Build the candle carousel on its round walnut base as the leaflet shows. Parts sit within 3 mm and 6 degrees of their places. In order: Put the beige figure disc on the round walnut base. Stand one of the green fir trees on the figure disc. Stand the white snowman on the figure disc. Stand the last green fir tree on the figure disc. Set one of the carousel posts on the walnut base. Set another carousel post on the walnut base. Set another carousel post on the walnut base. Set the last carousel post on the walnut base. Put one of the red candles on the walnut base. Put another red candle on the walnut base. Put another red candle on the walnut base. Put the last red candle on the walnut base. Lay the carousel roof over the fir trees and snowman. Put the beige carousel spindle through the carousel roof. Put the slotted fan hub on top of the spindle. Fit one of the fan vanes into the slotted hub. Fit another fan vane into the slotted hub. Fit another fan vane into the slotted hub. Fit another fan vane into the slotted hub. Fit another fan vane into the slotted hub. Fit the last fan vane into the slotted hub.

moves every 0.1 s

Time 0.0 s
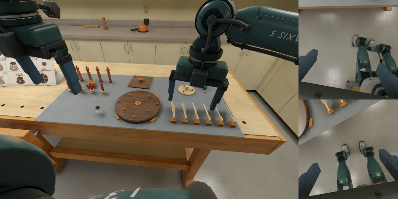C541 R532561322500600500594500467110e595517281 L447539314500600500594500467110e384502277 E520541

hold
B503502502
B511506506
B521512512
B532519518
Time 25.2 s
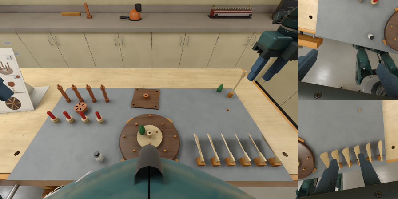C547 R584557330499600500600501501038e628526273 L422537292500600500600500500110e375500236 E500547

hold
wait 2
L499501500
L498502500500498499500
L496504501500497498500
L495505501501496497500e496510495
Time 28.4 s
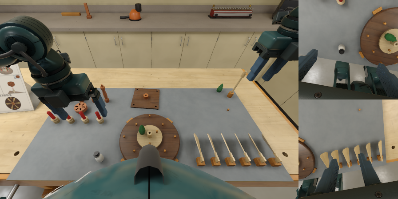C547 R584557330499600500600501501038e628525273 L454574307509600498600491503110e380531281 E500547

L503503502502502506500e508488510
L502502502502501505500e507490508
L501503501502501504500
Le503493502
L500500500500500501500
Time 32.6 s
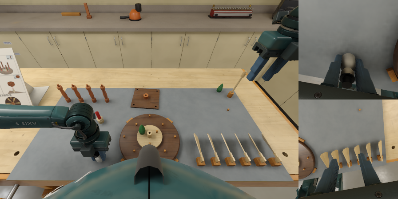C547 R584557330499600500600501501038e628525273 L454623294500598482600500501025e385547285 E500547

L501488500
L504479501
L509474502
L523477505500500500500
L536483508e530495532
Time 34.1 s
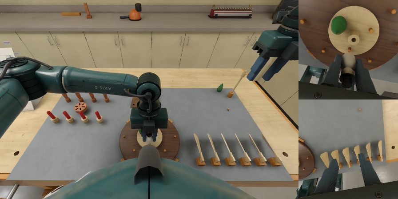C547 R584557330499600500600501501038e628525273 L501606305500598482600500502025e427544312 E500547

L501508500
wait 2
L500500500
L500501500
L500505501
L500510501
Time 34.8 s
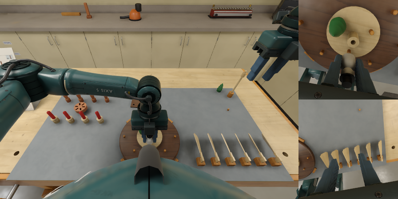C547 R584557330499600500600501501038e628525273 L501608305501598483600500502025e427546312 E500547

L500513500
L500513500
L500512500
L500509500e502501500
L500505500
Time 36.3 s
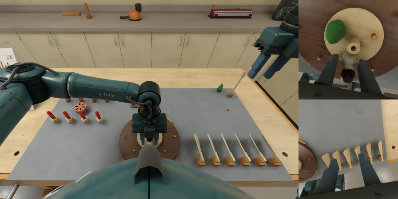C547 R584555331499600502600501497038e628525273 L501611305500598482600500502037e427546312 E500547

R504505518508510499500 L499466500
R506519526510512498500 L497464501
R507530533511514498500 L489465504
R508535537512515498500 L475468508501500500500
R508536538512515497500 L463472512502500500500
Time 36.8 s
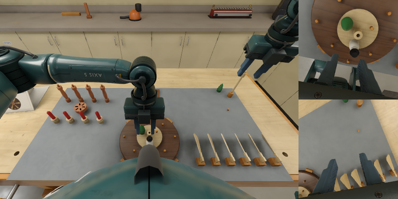C547 R587565346505598520597501474042e627528274 L496593307501599483600500502037e421537311 E500547

R508537538512516495500 L456475514503500500500
R509537538512516495500 L455477515503500500500
R510538538512516494500 L455477515503500501500
R511538538512516493500e488511520 L454476515503500501500
R510537537512516493500e483511523 L454476515503501500500
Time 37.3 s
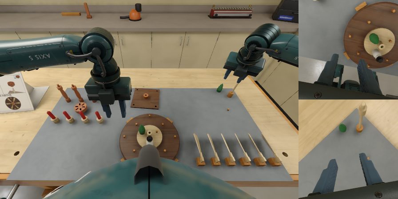C547 R592585366522591536585500447042e622534283 L472580314501599489600499502037e400530300 E500547

R510536536511515492500 L454476515502501500500e468488473
R510537536510515492500 L454476515502500501500
R509535532509514492500 L454476515503500501500
R507532524508512493500 L454476516503500501500
R504526514506509494500 L454476515503500500500
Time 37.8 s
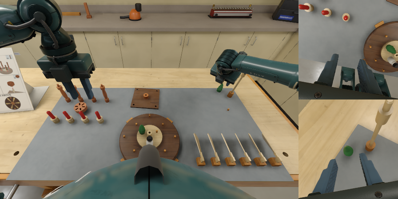C547 R597603383544580541568500427042e609543296 L447566322501600494600499501037e385526286 E500547

R502519506503506496500 L454476515503500500500
R501511502502503498500 L455477515503500501500
L457477514503500501500
L463483512
L471491510502500500500e494497489
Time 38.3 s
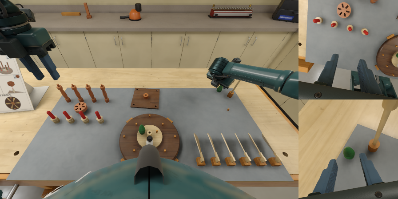C547 R598609385549576541564500423042e606546299 L424555329501600499600499501037e378525276 E500547

R500500500 L482501507
L491508503501500501500
L497510501
hold
hold
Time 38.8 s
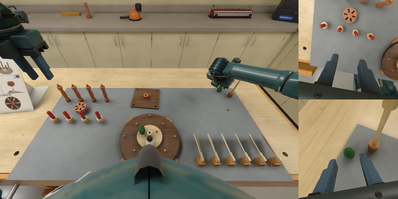C547 R598609384549576541564500423042e606546299 L419557331501600500600499500037e377526274 E500547

hold
R503504502
R506509505
R510517509499499501500
R514521511
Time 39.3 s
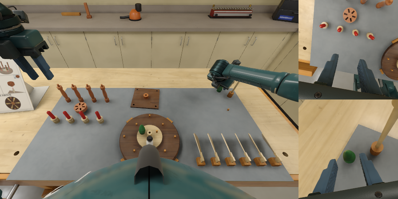C547 R601614387549577541564500424042e605547299 L419557331500600500600500500037e377526274 E500547

R512519509500500500500
R508512506
R504506503
R501501501
hold
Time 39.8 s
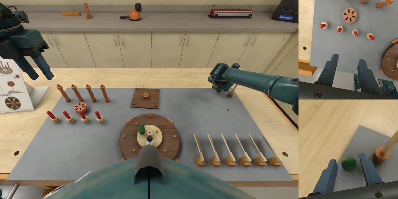C547 R604619390549577541564500424042e602551300 L419557331500600500600500500037e377526274 E500547

R500499500500500500460
R500500500500500500460
R500500500500500500463
hold
hold
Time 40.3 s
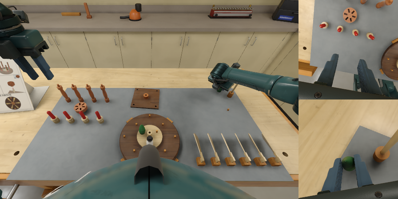C547 R604618390549577541564500424023e602550301 L419557331500600500600500500037e377526274 E500547

hold
R500501500
R500495500
R500488499
R496478497500499500500
R489474492500498500500
R477479483500497500500
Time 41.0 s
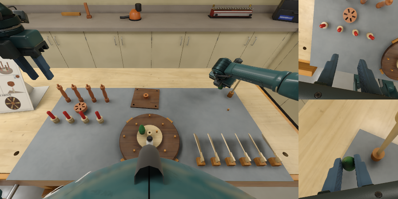C547 R602610388548577542566500425023e605546299 L419557331500600500600500501037e377526274 E500547

R465489474500495500500
R458494469500493500500
R455495467500493500500
R455495466500493500500
R454496466499493500500
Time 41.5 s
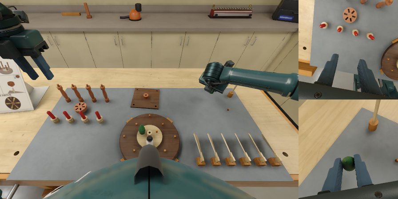C547 R581606372543577548574501433023e610544295 L419557331500600500600500501037e377526274 E500547

R454496466499493500500
R453496466499493500500
R454496466500493500500
R453496466500493500500
R454496466500493500500
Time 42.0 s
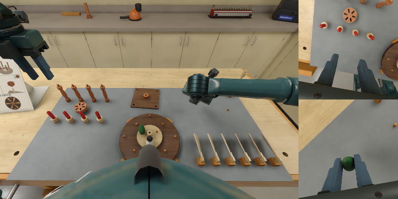C547 R556603353536577553582500443023e606545299 L419557331500600500600500501037e377526274 E500547

R454495466499493500500
R454495466499492500500e472500517
R453495466500492500500e467492520
R454495466500493500500e459481522
R454495466500493500500e451474522
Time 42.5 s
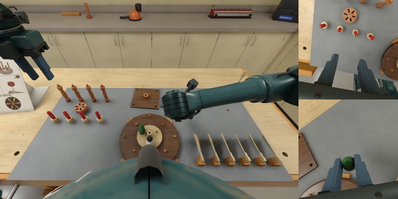C547 R532601335529577558589500455023e589543309 L419557331500600500600500500037e377526274 E500547

R454495466500493500500e446470520
R456496467499493500500e445471514
R464499473499495500500e453480508
R473505480499496500500e461488503
R485511489e475497501
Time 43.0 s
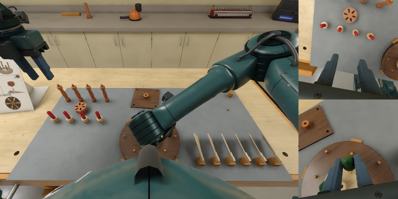C547 R511599320523577560594500465023e563530315 L419557331500600500600500501037e377526274 E500547

R494512496e490502501
R498509498500499501500
hold
R500500500
hold
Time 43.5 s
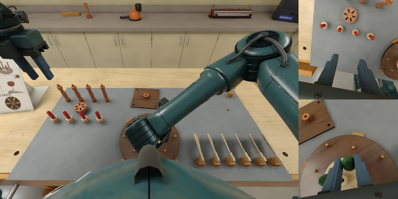C547 R510603318522577560594500466023e560531315 L419557331500600500600500501037e377526274 E500547

hold
R500505500498500500500
R500509500496500501500
R500512500
R500513500498500501500
R500512500
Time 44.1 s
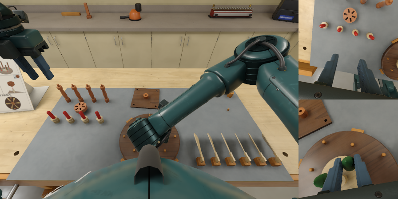C547 R510608318521579557594500466023e561533315 L419557331500600500600500501037e377526274 E500547

R500509500
R500505499
hold
hold
R500501500499500500514
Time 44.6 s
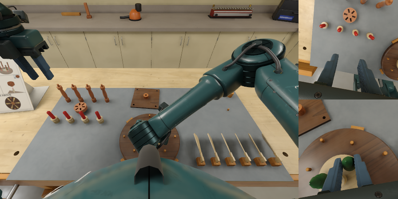C547 R510610318521580557594500466023e561535315 L419557331500600500600500501037e377526274 E500547

hold
R500500500500500500500
hold
R500496500 L500497500
R500491500 L501492501
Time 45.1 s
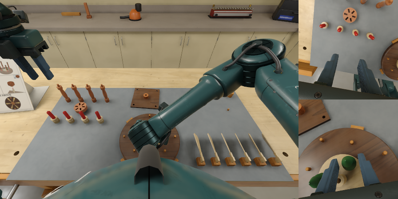C547 R510610318520580557594500466037e561535315 L419556331500600500600500501037e377525274 E500547

R500482500 L504491505500500500503
R501473500 L508496510
R504466501499500500500 L512506518
R511464502498499501500 L517518525
R522467505495497502500 L520527531
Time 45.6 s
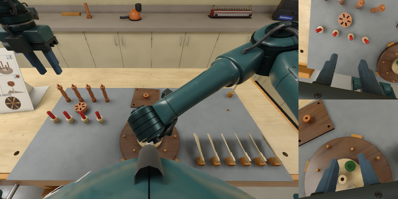C547 R512595318520581556594500467037e567525314 L424558338500600500600500501040e381525281 E500547

R534472507492495502500 L523531533
R542474507490494503500 L524533535
R544476507489494503500 L524532535
R545475507489495503500 L524533535
R545475508489495502500 L524533535
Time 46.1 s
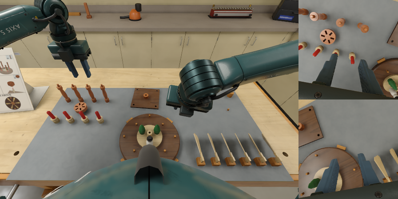C547 R533581322510590542597500477037e601517300 L436575356500600499600500501040e394530296 E500547

R545475508489494502500 L521532532
R546475508489494502500 L517532526
R546475507489494502500 L512528518501499500500
R545475507489494501500 L505520509e507505504
R545475507489494500500 L501512503
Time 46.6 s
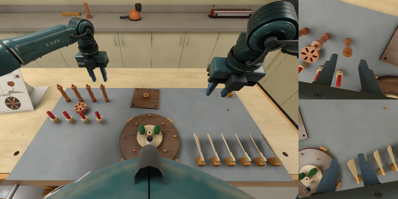C547 R557567326502597523599501487037e623518279 L444590368500600500600500501040e405536304 E500547

R545474507489493500500
R545475506489494500500
R543477506489494500500
R537482506491495500500e502496494
R527490505493496500500
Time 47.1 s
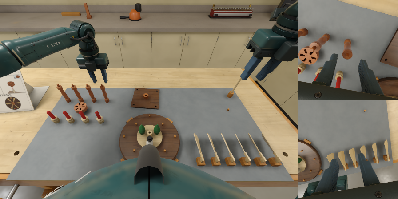C547 R580555330499600504600501498037e627519271 L444591368500600500600500501040e405536304 E500547

R517500503495498499500
R509509501
R503510500
R501505500
hold
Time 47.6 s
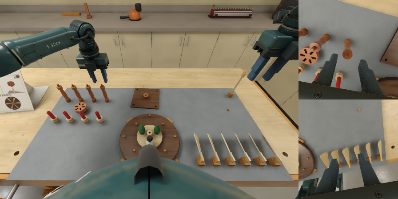C547 R585557330500600500600500500037e628520271 L444591368500600500600500501040e405536304 E500547

hold
L500505500500501500500
L499512500
L499521500
L499526500
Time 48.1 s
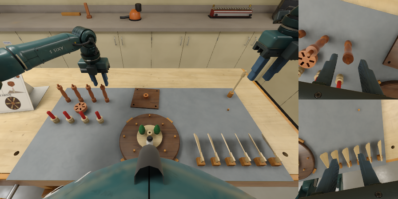C547 R585557330500600500600500500037e628520271 L443597368500600500600500501040e405538304 E500547

L500523500
L500516500
L500508500
hold
hold
L500499500500500500460
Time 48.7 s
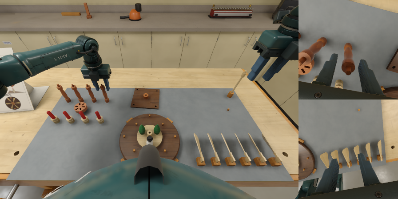C547 R585557330500600500600500500037e628520271 L443603368500600500600500501040e406541304 E500547

hold
hold
hold
hold
hold
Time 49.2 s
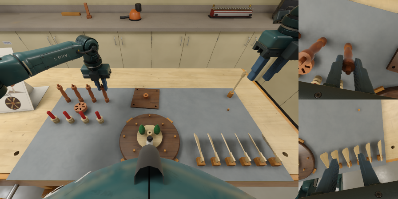C547 R585557330500600500600500500037e628520271 L443603368500600500600500501020e406541304 E500547

L500499500
L500494500
L501488499
L503480498
L508476495
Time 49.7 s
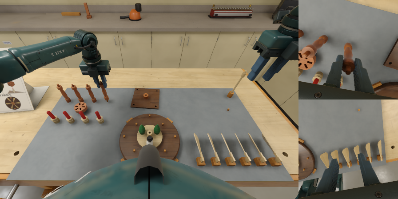C547 R585557330500600500600500500037e628520271 L444597368500600500600500501020e405539304 E500547

L520480489
L532488482
L540493478
L544495476
L545496474
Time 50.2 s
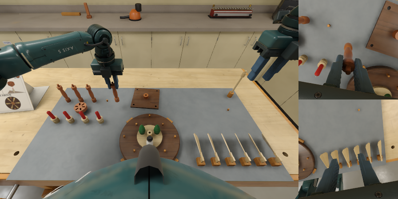C547 R585557330500600500600500500037e628520271 L463591358500600501600500501020e408537306 E500547

L545496474
L546497474
L545497475
L545496474
L545496474
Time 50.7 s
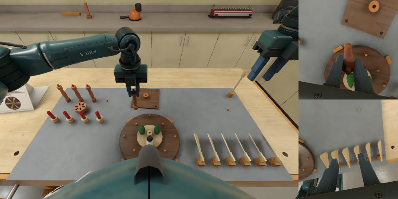C547 R585557330500600500600500500037e628520271 L488589344500600500600500501020e419536310 E500547

L545497474
L545497475
L544496475e533495507
L541497477
L534501481
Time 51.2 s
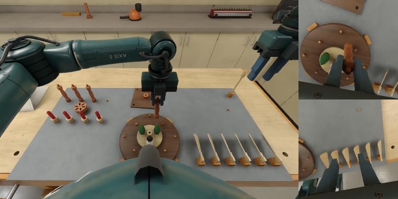C547 R585557330500600500600500500037e628520271 L511588331500600500600500501020e436535314 E500547

L524507486
L513511493
L505512497
L501508499
hold
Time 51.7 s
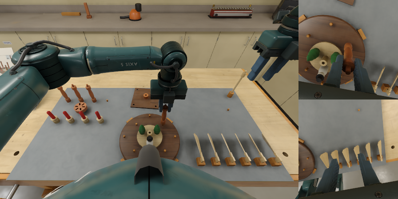C547 R585557330500600500600500500037e628520271 L516592328500600500600500501020e442537315 E500547

hold
hold
L500503501
L500507501
L500510501
L500509501
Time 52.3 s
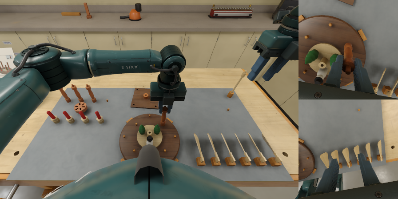C547 R585557330500600500600500500037e628520271 L516595329500600500600500501020e442538315 E500547

L500509500
L500508500
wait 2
L500502500
hold
L500502500500500500514
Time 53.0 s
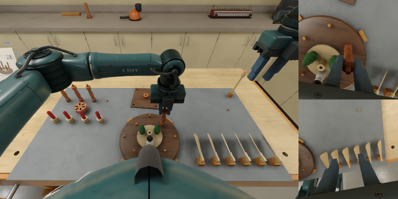C547 R585557330500600500600500500037e628520271 L516598329500600500600500501020e443540315 E500547

hold
hold
hold
L500498500
L500494500
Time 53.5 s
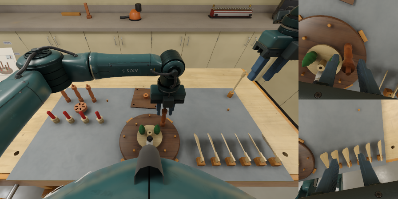C547 R585557330500600500600500500037e628520271 L516598329500600500600500501034e443540315 E500547

L500487500
L500477500
L499470501500500500506
L494470503
L487476506
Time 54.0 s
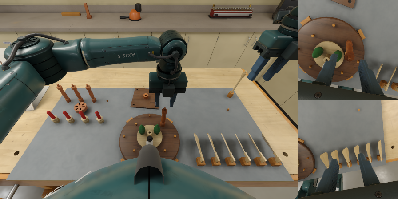C547 R585557330500600500600500500037e628520271 L514585329500600501600500501040e441534315 E500547

L474486512
L463495517
L455501520
L453503521
L452503522
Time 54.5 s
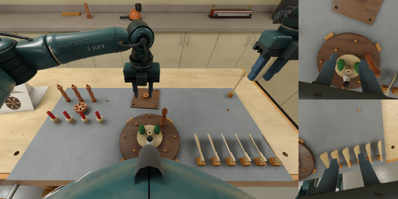C547 R585557330500600500600500500037e628520271 L493583339500600500600500501040e425533312 E500547

L452502522
L452502522
L452502523
L453502522
L452502522
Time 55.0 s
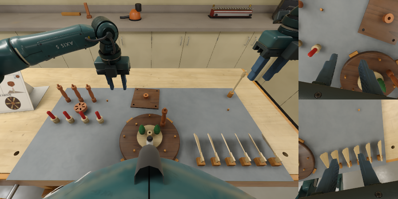C547 R585557330500600500600500500037e628520271 L467584350500600500600500501040e409534306 E500547

L452503522
L452503522
L452502522
L452502522
L453502521
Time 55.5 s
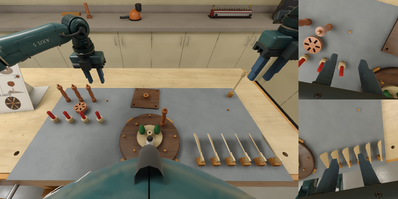C547 R585557330500600500600500500037e628520271 L441585362500600500600500500040e399535300 E500547

L455502521
L463506517
L473510512
L485513507
L494512503
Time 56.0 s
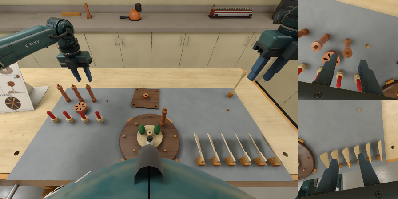C547 R585557330500600500600500500037e628520271 L426590368500600500600500500040e398536299 E500547

L499508501
hold
hold
hold
L500505499
L500512499
